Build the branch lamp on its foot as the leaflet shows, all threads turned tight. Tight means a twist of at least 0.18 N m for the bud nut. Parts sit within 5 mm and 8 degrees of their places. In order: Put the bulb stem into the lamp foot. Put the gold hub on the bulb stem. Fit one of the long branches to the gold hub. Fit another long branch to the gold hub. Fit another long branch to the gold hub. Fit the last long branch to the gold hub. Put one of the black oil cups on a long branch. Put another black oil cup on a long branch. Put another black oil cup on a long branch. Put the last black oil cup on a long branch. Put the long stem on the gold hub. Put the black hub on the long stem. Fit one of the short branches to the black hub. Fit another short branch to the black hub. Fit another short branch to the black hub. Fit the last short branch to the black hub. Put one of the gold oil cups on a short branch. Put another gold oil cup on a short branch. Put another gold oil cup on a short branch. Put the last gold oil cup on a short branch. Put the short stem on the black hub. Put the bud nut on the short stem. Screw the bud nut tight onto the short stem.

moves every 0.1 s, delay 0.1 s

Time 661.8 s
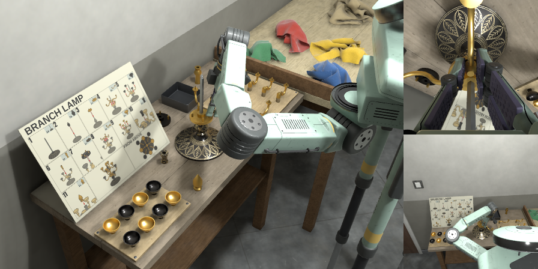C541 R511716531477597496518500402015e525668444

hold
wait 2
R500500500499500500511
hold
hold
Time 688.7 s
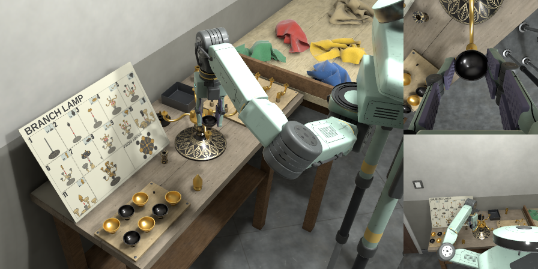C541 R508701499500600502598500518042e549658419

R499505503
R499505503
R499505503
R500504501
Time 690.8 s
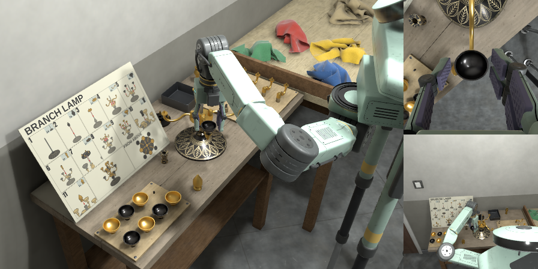C541 R507705500499600502598501518055e548660419

R496473493500502499500
R490474482500504499500
R482484469500505500500
R474497457499506500500
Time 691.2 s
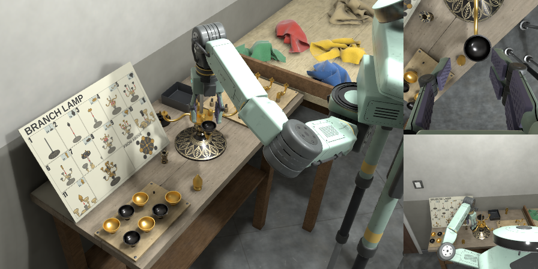C541 R504695495499600502599500514055e549658419

R470509450499506500500
R468518448499506500500
R469524449499506500500e512509488
R470528452499506500500e512505490
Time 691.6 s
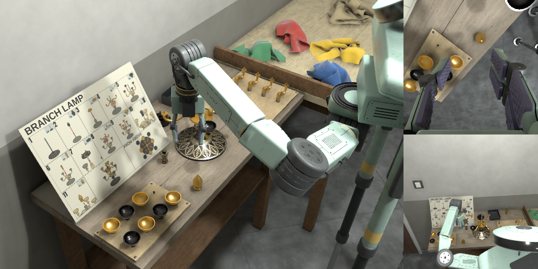C541 R491700474500600502600500505055e552665413

R471531452499506501500
R473535457499506501500
R477537463499505501500
R482536472499504501500
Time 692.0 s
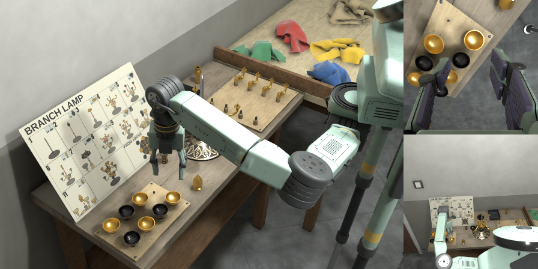C541 R480713455500600502600500496055e555670409

R488533481499503501500
R492529489499503501500
R497522495
R499513498
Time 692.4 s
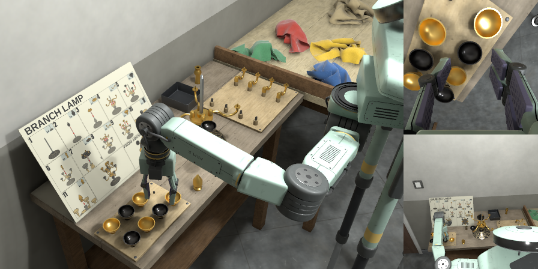C541 R475727448500600501600500492055e555679407

hold
hold
hold
R499507500
R499514500
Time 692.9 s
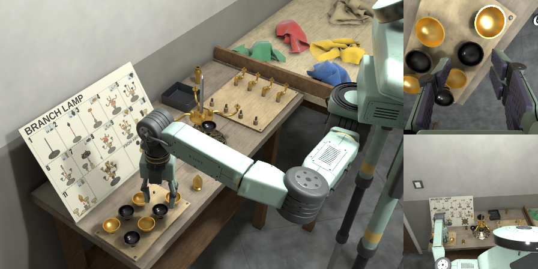C541 R475729448499600500600501492055e555680407

R499520500500501499500
R500521500
R500519501
R500514500
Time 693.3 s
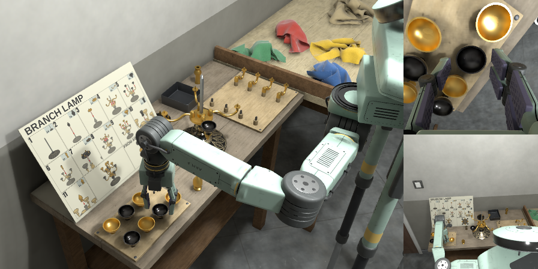C541 R474736447500600500600500491055e554683406

R500506500
R501502500
hold
R500500500500500500477
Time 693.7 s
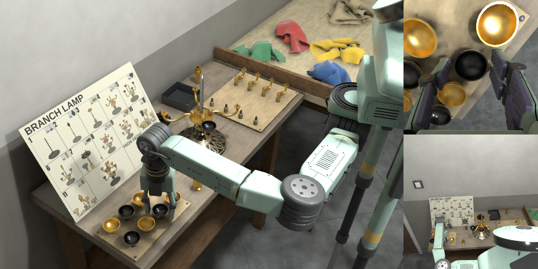C541 R475740448500600500600500491055e555685406

hold
hold
hold
hold
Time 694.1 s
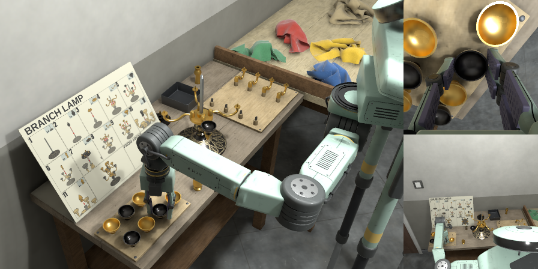C541 R475740448500600500600500491043e555685406

hold
hold
hold
hold
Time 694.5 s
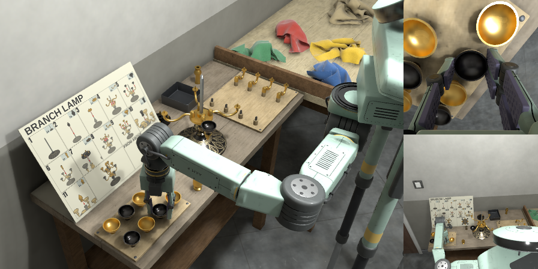C541 R475740448500600500600500491042e555685406

hold
R500491500
R500481501
R500472505
R499468511
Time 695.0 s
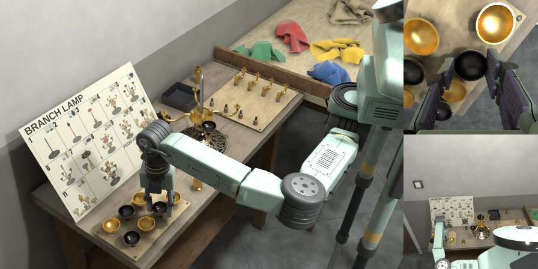C541 R475736448500600500600500491042e555683406

R499466527
R498464542500499499500
R498465553
R498467557
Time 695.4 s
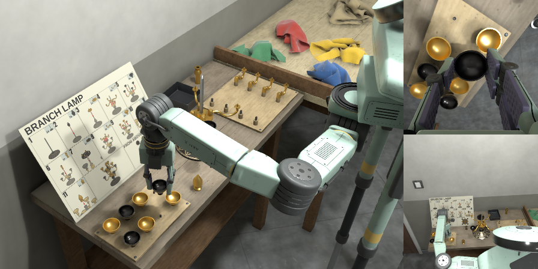C541 R474722458501600500600500491042e550675411

R498469561500500499500
R498469563
R497472562
R497475561500500500500
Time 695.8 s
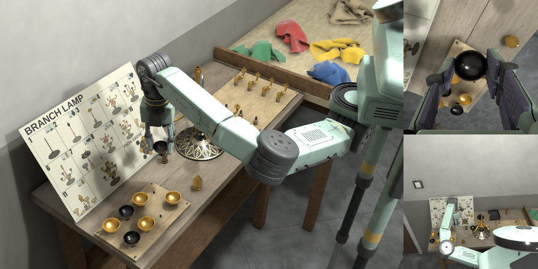C541 R474707487502600500600498492042e536665429

R498477560
R498481555500500500500
R499487549
R499494539
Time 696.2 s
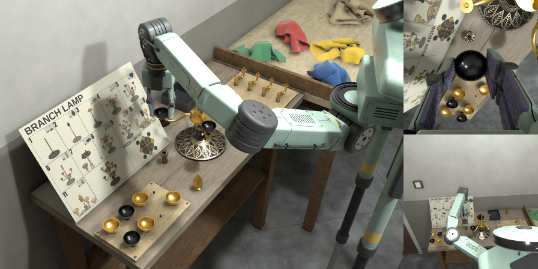C541 R473697511503600499600497492042e527659447

R499502526500500500500
R499506515
R499506507
hold
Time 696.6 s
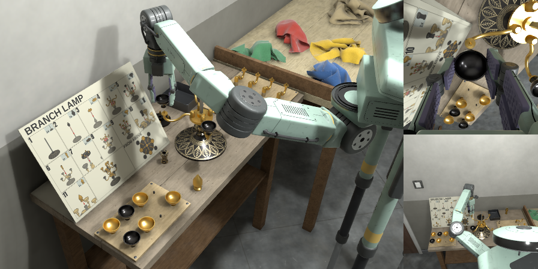C541 R473698521503600499600497492042e525659453

hold
hold
R500501500
R500503501501500499500
R501504502
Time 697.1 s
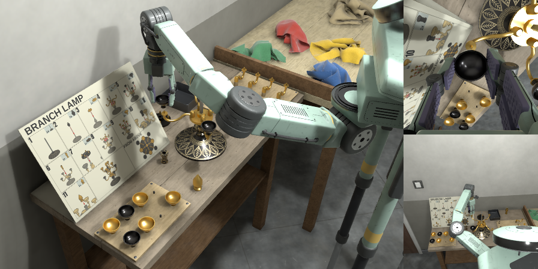C541 R473699522503600499600497492042e524660453

R501505503
R501505503
R500505503
R500505503
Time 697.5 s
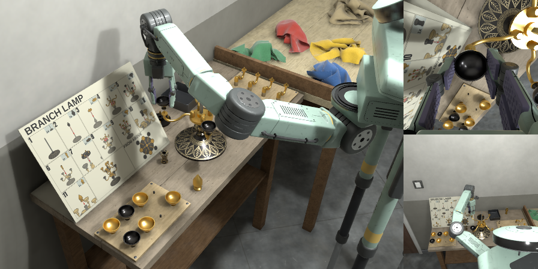C541 R473701523504600500600496492042e524661453

R500505503501500500500
R501505502
R500505500
R500505500
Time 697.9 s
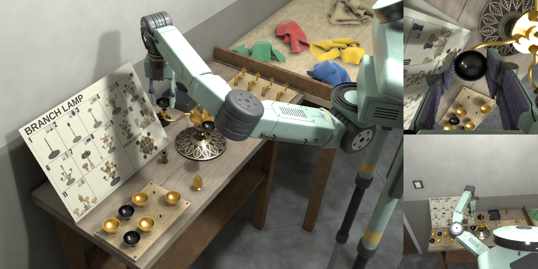C541 R473703524504600501600497492042e523662452

R500505500
R500506500
R500506500
R500505500
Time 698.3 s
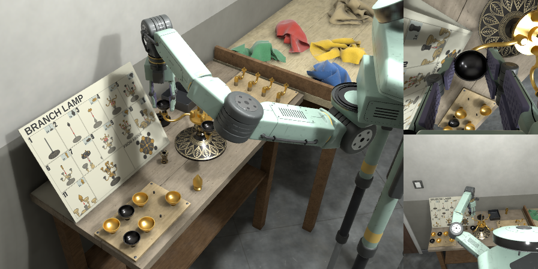C541 R473705524504600501600497492042e523663452

hold
hold
R501500500500500500514
hold
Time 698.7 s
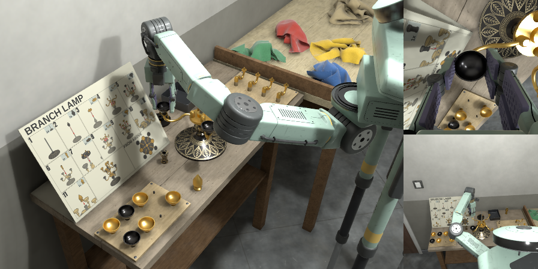C541 R473707524504600501600497492041e523664452

hold
hold
hold
R499495500
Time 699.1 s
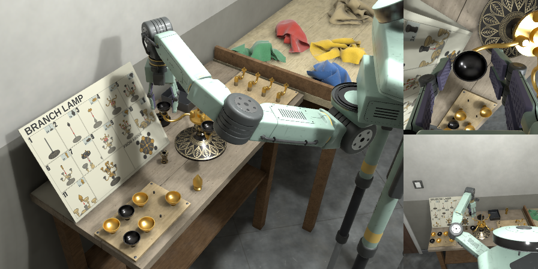C541 R473707524504600501600497492055e523664452

R499487500
R498478496
R497472490
R493475475
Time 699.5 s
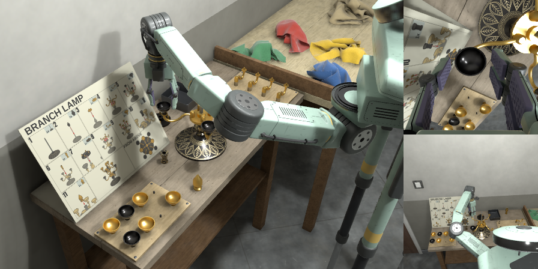C541 R473702523504600501600497492055e524662453

R488485459499500501500
R485496445
R484504441
R485512439
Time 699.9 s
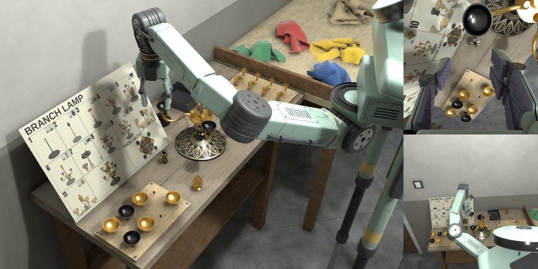C541 R467695504503600500600497492055e529660443

R485517439500500501500
R485519440
R484522440
R485525442499500501500
